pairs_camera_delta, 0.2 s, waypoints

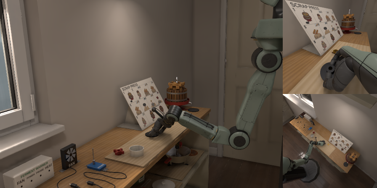R 58 234 1633, -56 75 34, 26 -23 94, 15, tips 22 31 129, 23 77 131, 8 53 89, -13 48 79. Camera 1408, -4 -97 -22

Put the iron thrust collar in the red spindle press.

position x=+0 y=+0 z=+0 grip=-15 thumb thumb_x=+1 thumb_y=+10 thumb_z=-3 index index_x=+2 index_y=-9 index_z=-4 middle middle_x=+0 middle_y=-1 middle_z=-4 ring ring_x=+0 ring_y=+0 ring_z=-4
